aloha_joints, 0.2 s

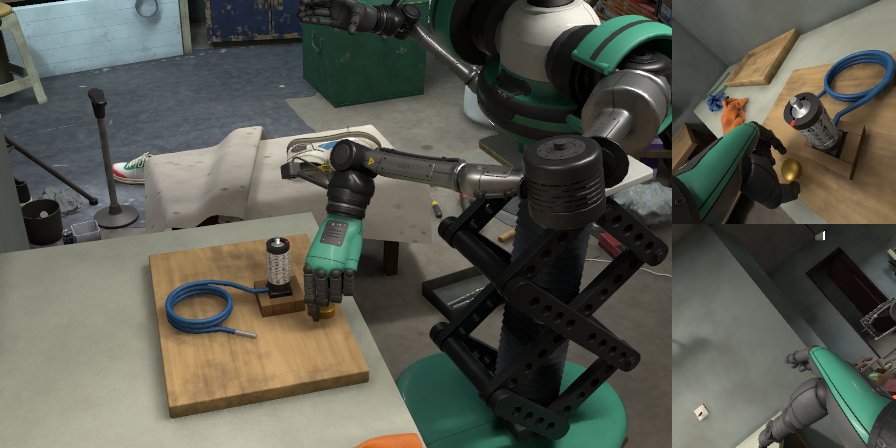R joints -25 -2 78 138 122 -56 12, 267 -433 1093, 77 63 0, 59 -72 35, 96, tips 15 -12 123, 21 106 124, 4 106 125, -13 107 122, -28 104 102. L joints 93 38 -100 104 49 -94 115, 532 158 847, -1 0 -100, -70 -71 1, 28, tips 15 -17 124, 15 -77 125, 6 -44 74, -10 -40 66, -21 -39 60. Torso joints 224. Base. Camera 920 1068 1583, -35 -78 -52, -91 41 0
[1.629, 0.662, -1.745, 1.817, 0.861, -1.640, 2.005, 0.29, 0.015, -0.017, 0.124, 0.015, -0.077, 0.125, 0.006, -0.044, 0.074, -0.010, -0.040, 0.066, -0.021, -0.039, 0.060, -0.441, -0.031, 1.356, 2.400, 2.135, -0.971, 0.217, 1.00, 0.015, -0.012, 0.123, 0.021, 0.106, 0.124, 0.004, 0.106, 0.125, -0.013, 0.107, 0.122, -0.028, 0.104, 0.102, 0.224, 0.000, 0.000, 0.000]

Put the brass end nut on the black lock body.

[1.619, 0.659, -1.749, 1.811, 0.851, -1.632, 2.009, 0.29, 0.015, -0.017, 0.124, 0.015, -0.076, 0.125, 0.006, -0.044, 0.074, -0.010, -0.040, 0.066, -0.021, -0.039, 0.060, -0.441, -0.031, 1.356, 2.400, 2.135, -0.971, 0.217, 1.00, 0.015, -0.012, 0.123, 0.021, 0.106, 0.124, 0.004, 0.106, 0.125, -0.013, 0.107, 0.122, -0.028, 0.104, 0.102, 0.224, 0.000, 0.000, 0.000]
